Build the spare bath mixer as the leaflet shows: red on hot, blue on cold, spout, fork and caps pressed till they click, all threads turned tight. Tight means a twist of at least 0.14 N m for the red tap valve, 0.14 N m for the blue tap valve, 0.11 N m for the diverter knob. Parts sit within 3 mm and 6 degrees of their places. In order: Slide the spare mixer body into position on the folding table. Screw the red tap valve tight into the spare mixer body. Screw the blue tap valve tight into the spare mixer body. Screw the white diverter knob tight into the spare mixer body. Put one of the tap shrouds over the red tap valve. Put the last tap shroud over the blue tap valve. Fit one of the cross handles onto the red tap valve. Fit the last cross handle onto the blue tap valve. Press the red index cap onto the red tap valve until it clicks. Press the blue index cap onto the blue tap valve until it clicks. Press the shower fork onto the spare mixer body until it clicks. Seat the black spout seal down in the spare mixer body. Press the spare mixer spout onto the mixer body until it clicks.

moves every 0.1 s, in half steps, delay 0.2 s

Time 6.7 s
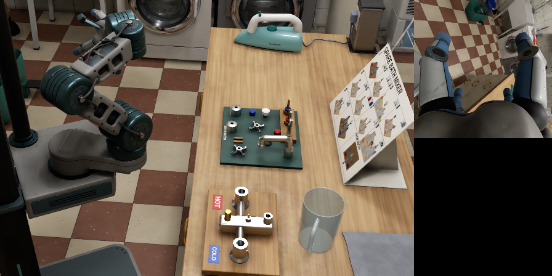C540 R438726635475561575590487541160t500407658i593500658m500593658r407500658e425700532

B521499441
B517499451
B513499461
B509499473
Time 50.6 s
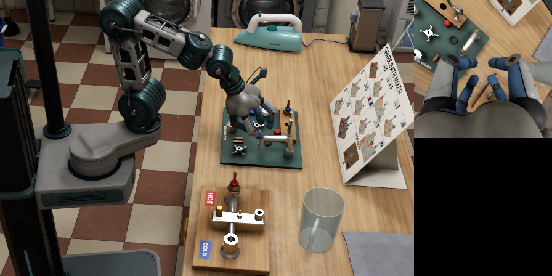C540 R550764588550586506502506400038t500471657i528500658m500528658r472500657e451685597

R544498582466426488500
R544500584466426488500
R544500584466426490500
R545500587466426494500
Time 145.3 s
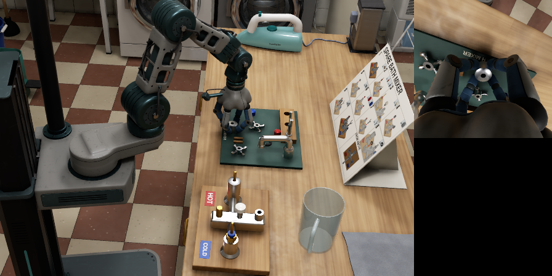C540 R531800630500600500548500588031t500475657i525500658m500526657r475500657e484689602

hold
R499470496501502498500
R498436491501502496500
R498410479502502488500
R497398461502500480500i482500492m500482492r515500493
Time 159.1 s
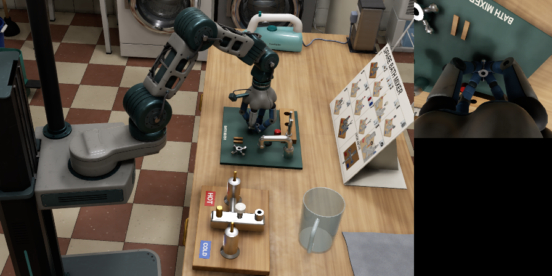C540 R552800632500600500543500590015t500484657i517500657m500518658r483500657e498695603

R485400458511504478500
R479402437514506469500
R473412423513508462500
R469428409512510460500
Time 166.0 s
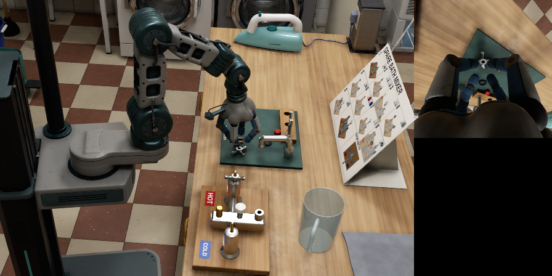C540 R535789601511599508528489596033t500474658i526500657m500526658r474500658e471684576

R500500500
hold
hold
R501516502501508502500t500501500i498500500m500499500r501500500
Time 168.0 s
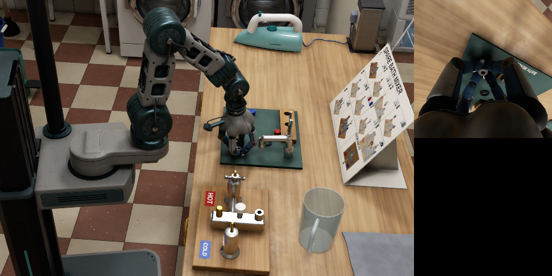C540 R535800601511599508535488593019t500482658i518500658m500520658r481500659e479685580

Rt500507496i489500494m500485494r513500493
Rr512500494
Rt500506497i490500495
hold
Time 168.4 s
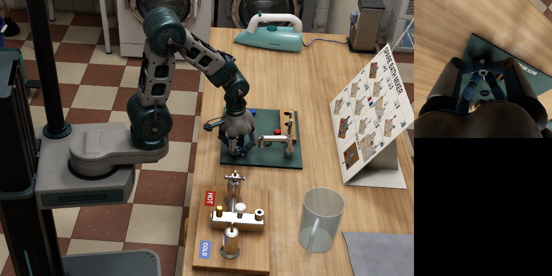C540 R535800601511599508535488593016t500483657i517500657m500518658r482500657e479685580

hold
R501470498
R500440494499502498500
R496414478497504491500
R495402461494504486500t500508497i487501494m500485493r513501494
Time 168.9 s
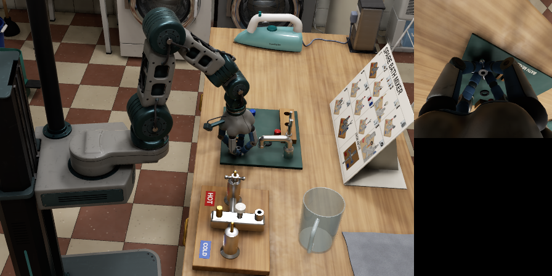C540 R535796601512599508535488593016t500483657i517500657m500518658r482500657e474684578

R496400438490508476500t500508496i486501493m500483492r515501493
R499408420488512469500t500509496i485501492m500483491r516501492
R502426404489516467500
R506442391490518470500i485501492r515501492
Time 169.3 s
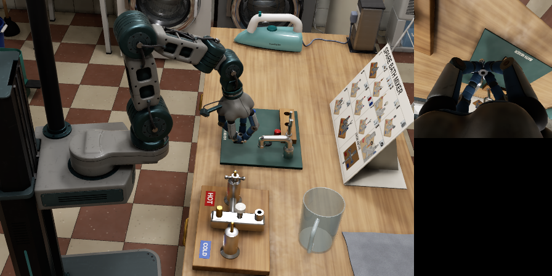C540 R535776591526597503537488592016t500483657i517500657m500518658r482500657e451686569

R509460381493520475500i485501492r515501492
R508474375498522480500
R503486373502522488500
R494494373506522495500
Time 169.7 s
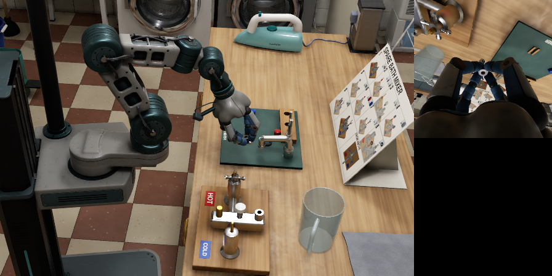C540 R537765568545589493546483587015t500483657i517500657m500518658r482500657e438691564

R486498375507522498500
R477500376509522498500
R468500378510522503500
R463498380513522512500
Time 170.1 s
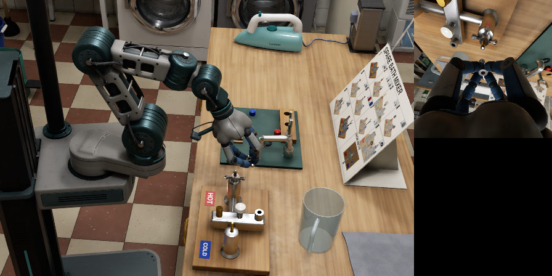C540 R536764541547588490559478578015t500483657i517500657m500518658r482500657e437690562

R462498382516520524500
R466500385519518533500
R473504396518514537500
R480510413514510536500
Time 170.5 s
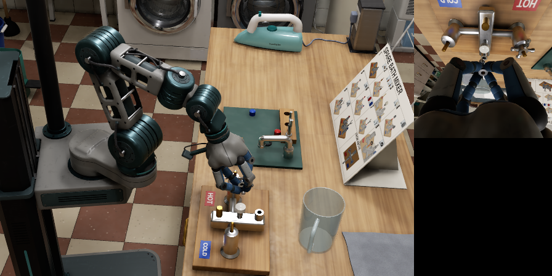C540 R528763515534594493573479565015t500483657i517500657m500518658r482500657e448685553

R489516438509506526500
R497520461506504516500
R497512482502502509500
R500504494
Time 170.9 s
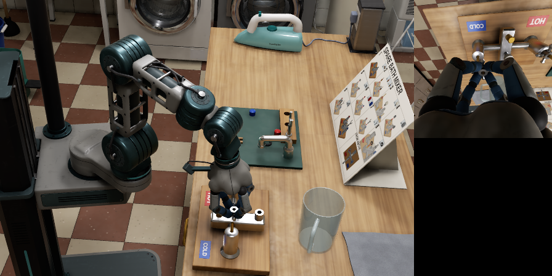C540 R525766499512599501580490559015t500483657i517500657m500518658r482500657e462684540

hold
hold
hold
R499502502i485501492m500483492r515501492
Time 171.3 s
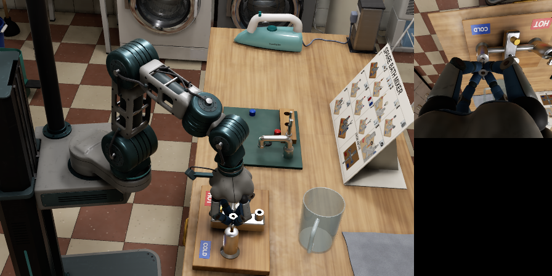C540 R524767497509600501581492558015t500483657i517500657m500518658r482500657e463684539

R499506504i485501492r515501492
R499510504i485501492r515501492
R499510502i485501492r515501492
R500510500i485501492r515501492
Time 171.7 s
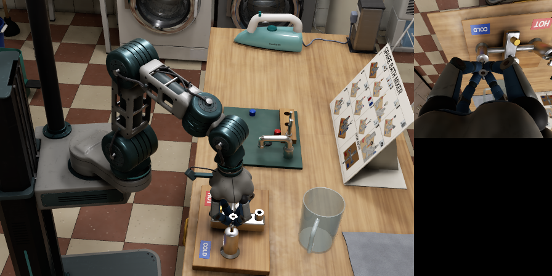C540 R524769498509600501581492558015t500483657i517500657m500518658r482500657e463684539

R500510500i485501492r515501492
R500512500i485501492r515501492
R500512500i485502492r515502492
R500512500i485502492r515502492
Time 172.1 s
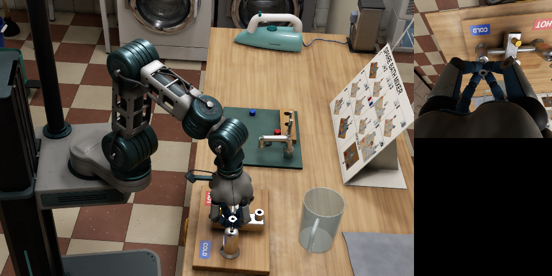C540 R524771498510600501581492558015t500483657i517500657m500518658r482500657e463685539

R500510500i485502492r515502492
R500510500i485502492r515502492
R500510500i485502492r515502492
R499512502i485502492r515502492
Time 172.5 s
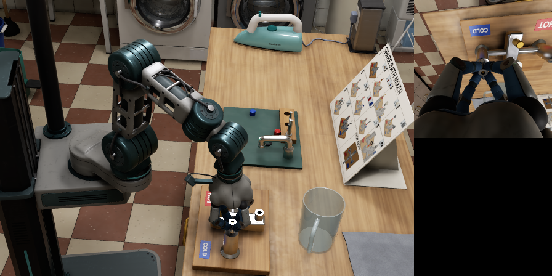C540 R524774498510600501581492558015t500483657i517500657m500518658r482500657e464685538

R499512502i485502492r515502492
R500510500t500508496i485502492r515502492
R500510500i485502492r515502492
R500512500i485502492r515502492
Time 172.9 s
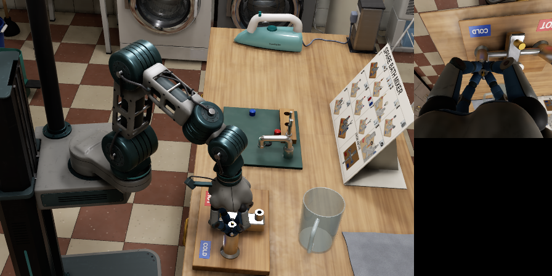C540 R524776498510600501581492558015t500483657i517500657m500518658r482500657e464685538

R500508500i485502492r515502492
Ri485502492r515502492
Ri485502492r515502492
Ri485502492r515502492
Rt500507497i486502493m500485493r513502494
Rt500503498i494501497m500493497r506501497
R500502500t500499500i501500500m500501500r499500500
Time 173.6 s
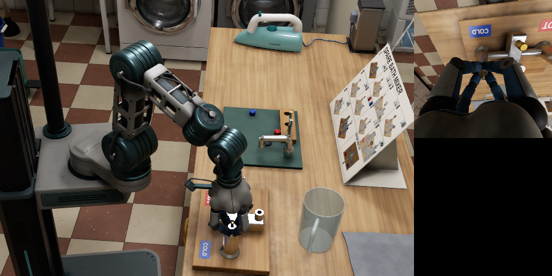C540 R524777498510600501581492558016t500483657i517500657m500518658r482500657e465685537

Rt500497500i503500500m500503500r497500500
R500500500t500496500i504500500m500504500r496500500
R500498500t500494500i506500500m500506499r494500500
R500496500
R500486500i503500500m500503499r497500500
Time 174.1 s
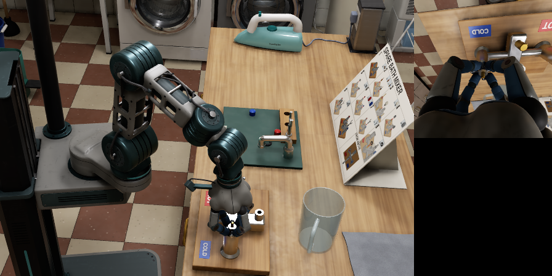C540 R524777498509600501581492558024t500478657i521500657m500522658r478500657e465685537

R500472500t500497500i503500500m500503500r497500500
R503456511497500497500t500489500i511500500m500510500r489500500
R509448526492500491500r490500500
R517456553484500483500
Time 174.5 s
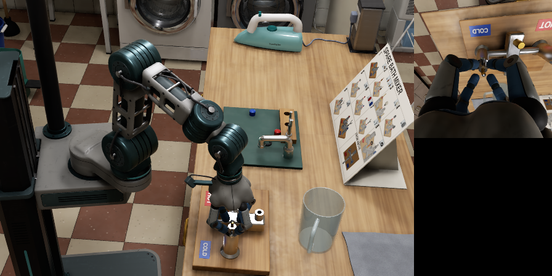C540 R525772498510599500581492558036t500472657i527500657m500528657r473500658e463684539

R525470576479500473500
R536484596479500466500
R546494606482498463500
R553500610489496467500
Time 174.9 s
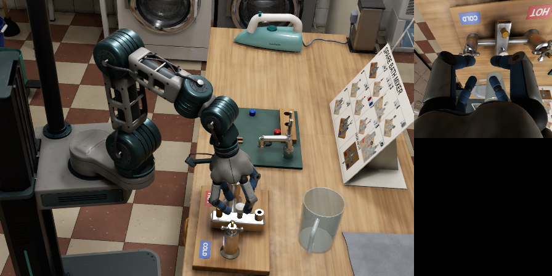C540 R530765513529595487579485560051t500465657i535500657m500535657r465500657e450685554

R554502612497496474500
R554502612505496483500
R556500613512494489500
R551500614514492494500
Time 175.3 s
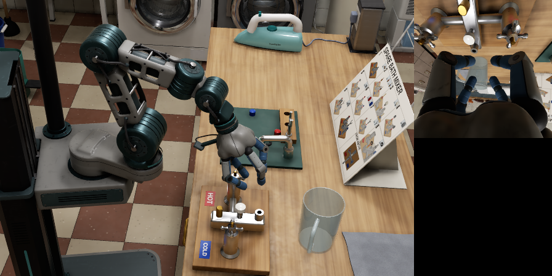C540 R541765537547587485573471562051t500465657i535500657m500535657r465500657e443688562

R547500614514492496500
R540500617512492495500
R535500619513492498500
R530498622513494498500
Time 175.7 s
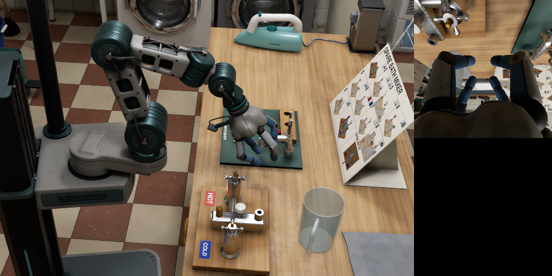C540 R551765562550586496568463563051t500465657i535500657m500535657r465500657e449686564

R524500622513494498500
R519500623511492503500
R519500625511492512500
R520508621508494523500
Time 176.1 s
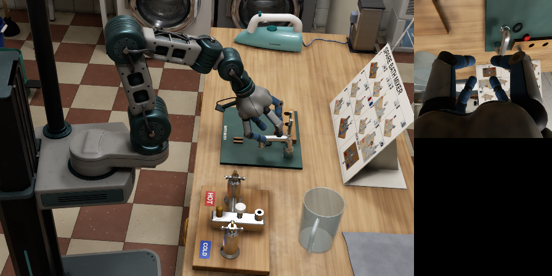C540 R556765588550586506566458562051t500465657i535500657m500535657r465500657e457685570

R522520615500496534500
R523538605494498540500
R524558593492498541500
R522572573492498535500
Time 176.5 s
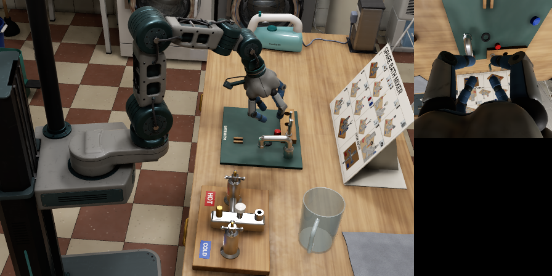C540 R559769613529595507572473564051t500465657i535500657m500535657r465500657e476685583

R518578551492498527500
R512572531495500517500
R506560516498500508500
R503536505
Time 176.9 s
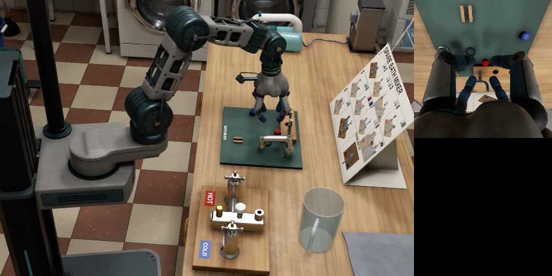C540 R562785625508600501575494565051t500465657i535500657m500535657r465500657e496693596

hold
R500500500
hold
R500500500500500500500
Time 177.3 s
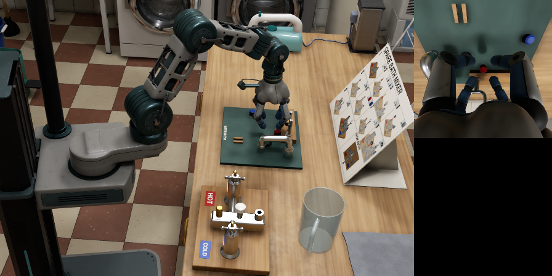C540 R562789626507600501575494566051t500465657i535500657m500535657r465500657e498694598

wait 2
R498516499
R498534501
R498542501
R500538500
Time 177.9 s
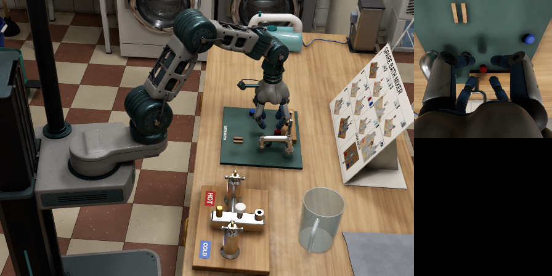C540 R562792626507600501575494566051t500465657i535500657m500535657r465500657e499695598

R500530500
R500524500r501500500
R500514500t500502499i495500498m500495498r506500498
R502504499t500504500i496500500m500496500r504500500
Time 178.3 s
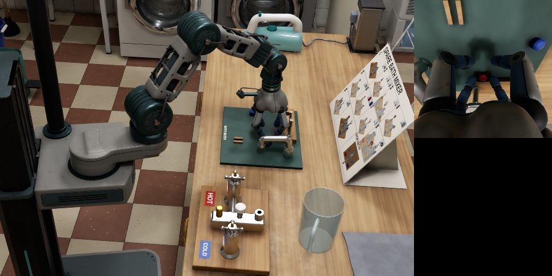C540 R562799626507600501575494566051t500465657i535500657m500535657r465500657e502697599

R504500499i496500500
R504500499t500503501i497500501m500497501r503500501
R504500499t500503501i496500501m500497501
Rt500501499i498500499m500497499r503500499
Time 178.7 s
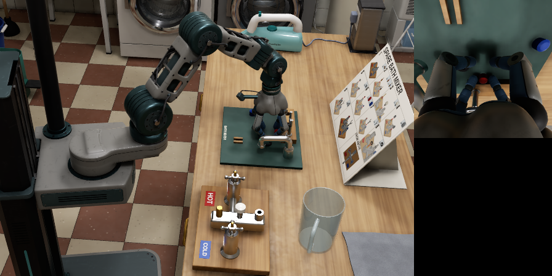C540 R563800626507600501575494566044t500468657i531500657m500531657r469500657e502698600

R502500499t500505498i492500497m500492497r508500497
Rt500507498i490500496m500489496r511500496
Rt500502501i498500501m500497501r503500501
Rt500501502i500500503m500504502r496500502
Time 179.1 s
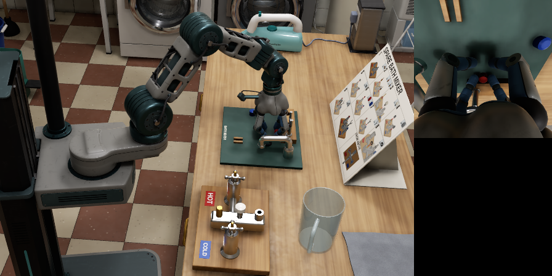C540 R563800626507600501575494566035t500472656i526500656m500526656r474500656e503698599

Rt500501501i501500502m500504501
Rt500504500i498500501r497500500
Rt500503499i495500498m500492498r508500498
Rt500505497i490500495m500485495r514500495
